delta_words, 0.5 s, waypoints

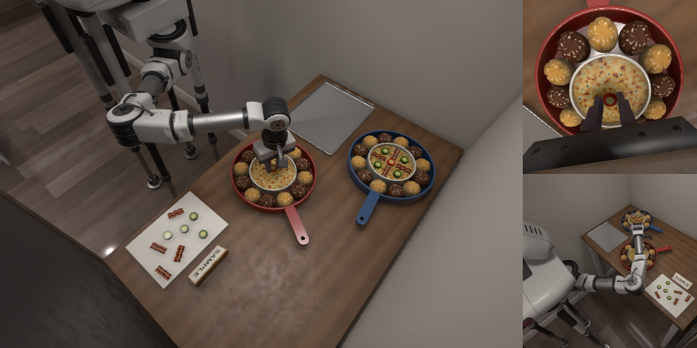R 34 766 518, 0 100 -1, -90 0 -44, 25. Camera 830, 0 84 54, 100 0 0

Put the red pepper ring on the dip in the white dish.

R down 16 tipaway 0 open 5
